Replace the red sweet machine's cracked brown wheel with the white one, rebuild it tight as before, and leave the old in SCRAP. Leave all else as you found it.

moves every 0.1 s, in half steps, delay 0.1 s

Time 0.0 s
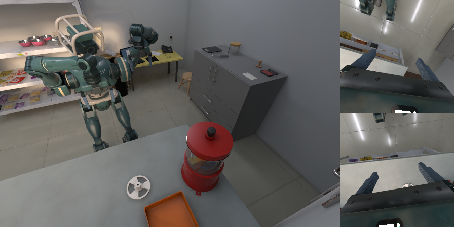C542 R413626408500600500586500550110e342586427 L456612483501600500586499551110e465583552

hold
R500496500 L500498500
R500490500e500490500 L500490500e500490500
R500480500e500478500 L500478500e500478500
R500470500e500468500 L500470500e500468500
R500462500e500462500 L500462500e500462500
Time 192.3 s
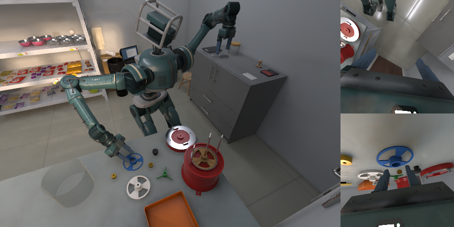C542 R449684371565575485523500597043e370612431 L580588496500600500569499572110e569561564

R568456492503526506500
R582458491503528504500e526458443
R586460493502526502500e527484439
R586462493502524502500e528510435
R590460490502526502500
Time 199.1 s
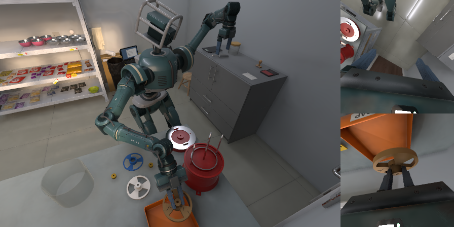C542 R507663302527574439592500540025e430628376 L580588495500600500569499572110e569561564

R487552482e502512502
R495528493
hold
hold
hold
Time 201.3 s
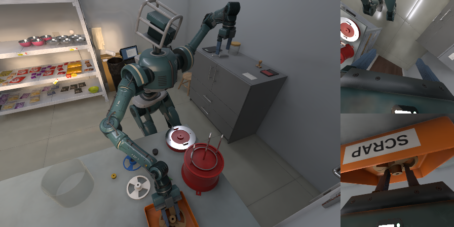C542 R504689298527574439591500540040e432636378 L580588495500600500569499572110e569561564

R480450538500496500500
R479454536502494502500
R473466533502490502500
R464480530502484502500
R447490537505468503500
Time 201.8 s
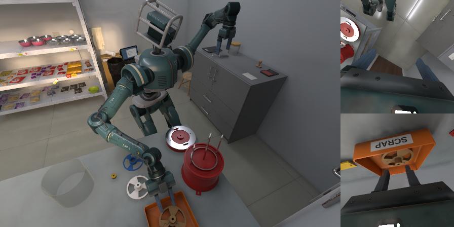C542 R498677308531575441589500546043e419630380 L580588495500600500569499572110e569561564

R433496549505454503500
R422500557505448503500
R418504559504450501500
R418506559502452500500
R418508559500452498500
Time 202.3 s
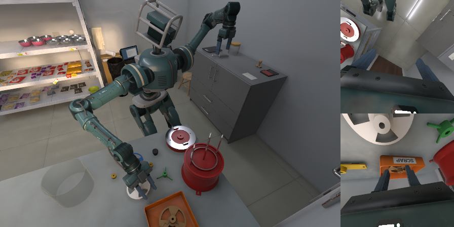C542 R478677322550578461562500579043e398620390 L580588495500600500569499572110e569561564

R422510557499452496500
R427512552497454494500e462480540
R443512539497464494500e471498533
R460512528497478494500
R476510518500488498500
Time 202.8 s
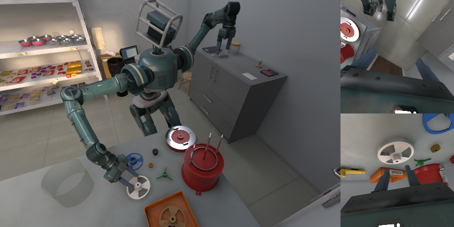C542 R459679335564574482528500596043e385611402 L580588495500600500569499572110e569560564

R491504505500496500500
hold
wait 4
R500502502
hold
hold
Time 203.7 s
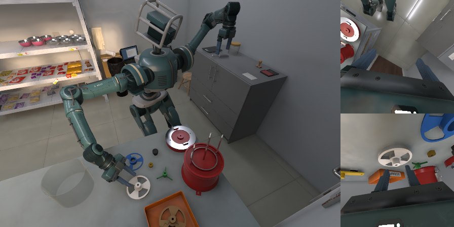C542 R457680337565574483525500597043e384611404 L580588495500600500569499572110e569560564

R511516492
R522532486
R528538488
R529534489
R523526494
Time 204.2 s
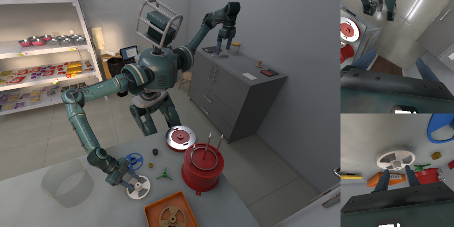C542 R461686335565574483525500597043e387613400 L580588495500600500569499572110e569560564

R516518496
hold
R502502500
hold
R500500500500500502460
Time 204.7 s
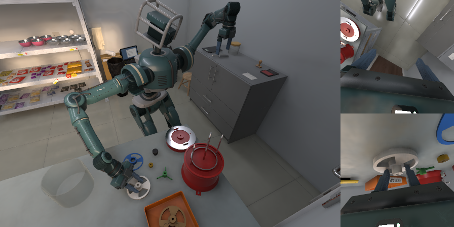C542 R465690334565574483525500597043e390615397 L580588495500600500569499572110e569560564

R500500500500500502460
R500500502500500500460
hold
R500500500
hold
